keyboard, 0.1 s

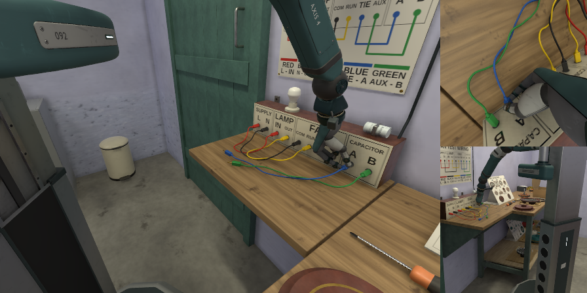R 340 321 504, 67 67 -32, -41 69 60, 0, tips 16 37 124, 17 59 125, 6 45 63. Base. Camera 368, -1 45 89, 100 2 0

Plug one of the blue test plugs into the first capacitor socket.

> d3 r1 x1 thumb 1 3 -2 index 1 -3 -2
